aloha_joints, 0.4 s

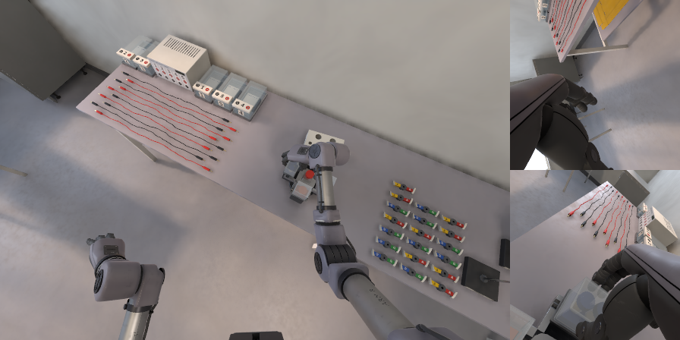R joints 17 -1 85 30 -82 -58, 531 -171 145, 1 -1 -100, 51 86 0, 41, tips 15 18 124, 23 75 125, 5 74 125, -12 43 56, -28 40 51. L joints -40 15 137 -35 -85 0, 190 448 261, -34 69 -64, -94 -21 27, 96, tips 15 12 123, 26 -105 124, 5 -106 125, -16 -106 122, -40 -102 103. Torso joints 649. Base. Camera 216 -2 917, 36 -1 -93, -3 -100 0
[-0.700, 0.260, 2.390, -0.615, -1.481, 0.004, 1.00, 0.015, 0.012, 0.123, 0.026, -0.105, 0.124, 0.005, -0.106, 0.125, -0.016, -0.106, 0.122, -0.040, -0.102, 0.103, 0.305, -0.023, 1.486, 0.522, -1.433, -1.015, 0.43, 0.015, 0.018, 0.124, 0.023, 0.075, 0.125, 0.005, 0.074, 0.125, -0.012, 0.043, 0.056, -0.028, 0.040, 0.051, 0.649, 0.000, 0.000, 0.000]

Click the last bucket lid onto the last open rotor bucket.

[-0.700, 0.261, 2.392, -0.614, -1.484, 0.003, 1.00, 0.015, 0.012, 0.123, 0.026, -0.105, 0.124, 0.005, -0.106, 0.125, -0.016, -0.106, 0.122, -0.040, -0.102, 0.103, 0.311, -0.022, 1.510, 0.522, -1.463, -0.998, 0.28, 0.019, 0.058, 0.110, 0.021, 0.054, 0.120, 0.005, 0.055, 0.118, -0.012, 0.043, 0.055, -0.028, 0.041, 0.050, 0.649, 0.000, 0.000, 0.000]
